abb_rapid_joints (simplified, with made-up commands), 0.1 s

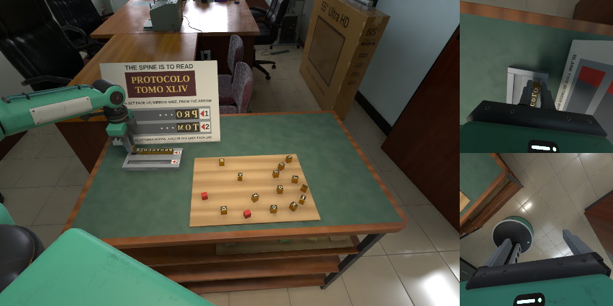R joints 154 79 -131 123 -69 103 -138, 403 -413 325, 0 0 -100, 0 -100 0, 110. L joints 75 82 -88 92 87 -77 -54, 502 602 57, 0 0 -100, 90 43 0, 17. Torso joints 558. Base. Head 25 45. Camera 126 35 601, 64 30 -71, 42 -91 0
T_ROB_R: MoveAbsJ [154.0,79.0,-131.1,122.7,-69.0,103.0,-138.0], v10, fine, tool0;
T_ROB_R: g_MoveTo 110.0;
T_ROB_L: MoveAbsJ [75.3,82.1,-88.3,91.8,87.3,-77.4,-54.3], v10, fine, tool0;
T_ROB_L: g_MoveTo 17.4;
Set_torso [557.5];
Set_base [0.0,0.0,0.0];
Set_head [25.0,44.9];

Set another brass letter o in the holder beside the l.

T_ROB_R: MoveAbsJ [154.0,79.0,-131.0,122.8,-69.0,103.0,-137.9], v10, fine, tool0;
T_ROB_L: MoveAbsJ [74.2,81.1,-88.6,91.8,86.8,-75.9,-53.2], v150, fine, tool0;
T_ROB_L: g_MoveTo 11.4;
Set_base [0.0,-0.1,0.0];
